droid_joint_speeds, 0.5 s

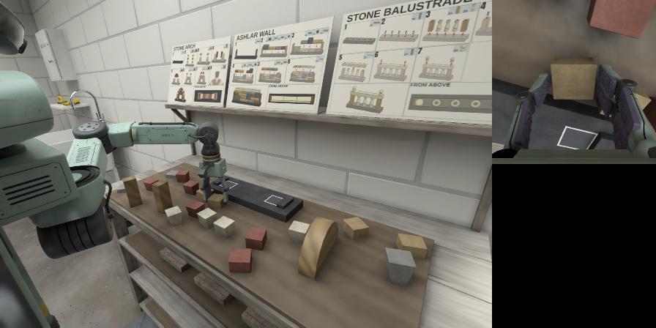R joints -67 106 88 114 -105 -86 -65, 666 67 56, 0 0 -100, -32 95 0, 63. Torso joints 601. Base. Camera 136 -551 498, 70 61 -37, 63 -77 -7

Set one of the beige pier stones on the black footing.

[0.00, -0.02, 0.01, 0.00, 0.01, 0.01, 0.01, 0.61, 0.000, 0.000, 0.000, 0.000]
